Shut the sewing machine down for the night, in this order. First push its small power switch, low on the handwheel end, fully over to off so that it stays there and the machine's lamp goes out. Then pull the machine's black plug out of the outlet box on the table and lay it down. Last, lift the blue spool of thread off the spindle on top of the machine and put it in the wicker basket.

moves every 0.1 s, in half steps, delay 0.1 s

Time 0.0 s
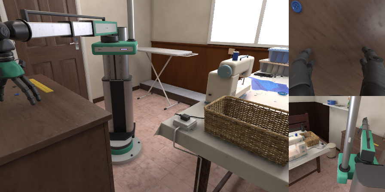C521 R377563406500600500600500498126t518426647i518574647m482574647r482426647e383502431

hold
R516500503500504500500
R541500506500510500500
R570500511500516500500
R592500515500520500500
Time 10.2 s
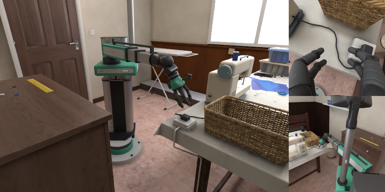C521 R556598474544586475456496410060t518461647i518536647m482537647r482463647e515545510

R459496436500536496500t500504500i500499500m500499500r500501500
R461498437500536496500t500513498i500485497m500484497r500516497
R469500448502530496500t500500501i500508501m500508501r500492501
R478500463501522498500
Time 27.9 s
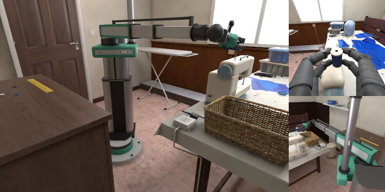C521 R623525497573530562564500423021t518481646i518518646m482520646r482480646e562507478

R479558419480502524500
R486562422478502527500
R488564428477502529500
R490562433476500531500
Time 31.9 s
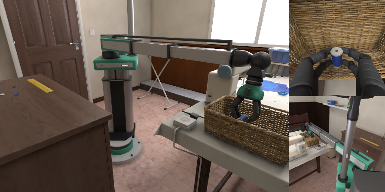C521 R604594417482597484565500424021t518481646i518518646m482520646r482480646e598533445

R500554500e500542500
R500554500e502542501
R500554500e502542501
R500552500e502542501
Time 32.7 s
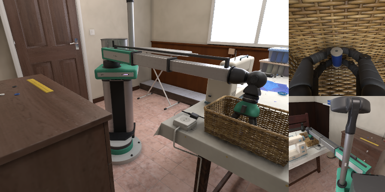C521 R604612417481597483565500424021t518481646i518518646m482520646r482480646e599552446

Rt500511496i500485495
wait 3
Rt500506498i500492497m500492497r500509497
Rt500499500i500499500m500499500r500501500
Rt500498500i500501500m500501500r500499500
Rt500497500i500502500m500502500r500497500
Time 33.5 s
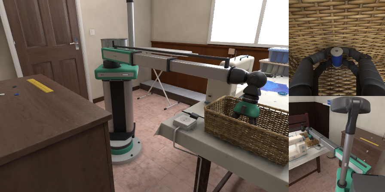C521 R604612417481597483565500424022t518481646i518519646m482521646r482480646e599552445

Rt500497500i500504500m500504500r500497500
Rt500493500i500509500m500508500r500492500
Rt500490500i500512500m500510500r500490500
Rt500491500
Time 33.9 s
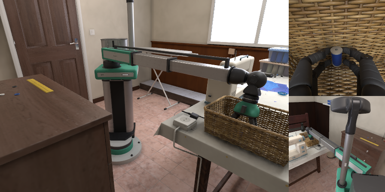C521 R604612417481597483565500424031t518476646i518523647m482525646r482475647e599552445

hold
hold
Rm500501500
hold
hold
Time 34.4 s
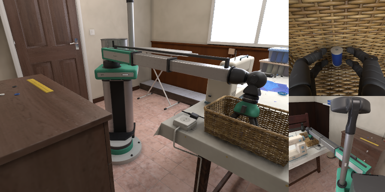C521 R604612417481597483565500424050t518467646i518533647m482533646r482467647e599552445

R500498500
R500488500e502488501
R500474500e502474501
R500460500e501464503
R500450500e503458504
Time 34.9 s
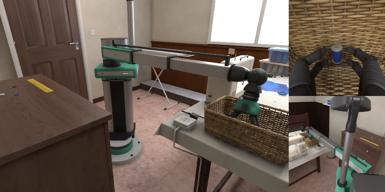C521 R604608417481597483565500424050t518467646i518533647m482533646r482467647e599550446

R500442500e506456505
R500442500500500500500e505456504
R500446500e501458503
R500446500e500458500
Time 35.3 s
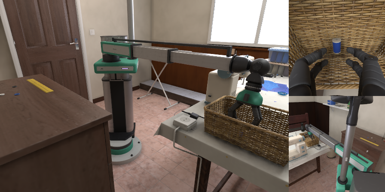C521 R604598417479596482565500424050t518467646i518533647m482533646r482467647e600540446

R500446500e500458500
R500446500e500458500
R500444500e500458500
R500446500e500458500
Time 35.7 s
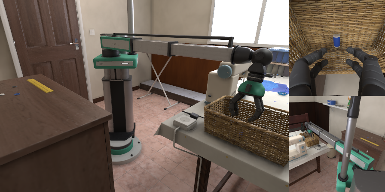C521 R604588417479596482565500424050t518467646i518533647m482533646r482467647e600530446

R500448500e500458500
R500454500e496458498
R500466500e495464497
R498484499e496484498
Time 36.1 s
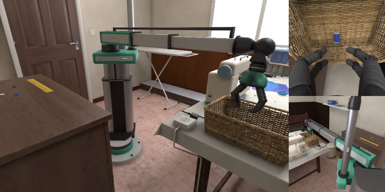C521 R604578417480597483565500424050t518467646i518533647m482533646r482467647e599520446

hold
hold
hold
hold
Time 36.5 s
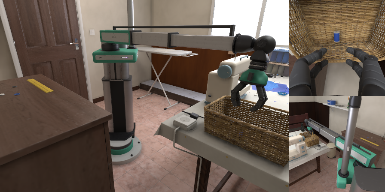C521 R604577417480597483565500424050t518467646i518533647m482533646r482467647e599518446

hold
hold
hold
hold
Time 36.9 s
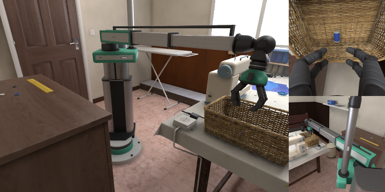C521 R604577417480597483565500424050t518467646i518533647m482533646r482467647e599518446

hold
hold
hold
hold
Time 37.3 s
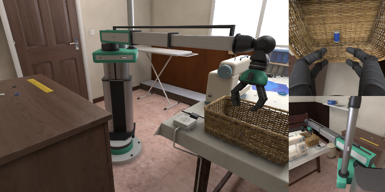C521 R604577417480597483565500424050t518467646i518533647m482533646r482467647e599518446

done
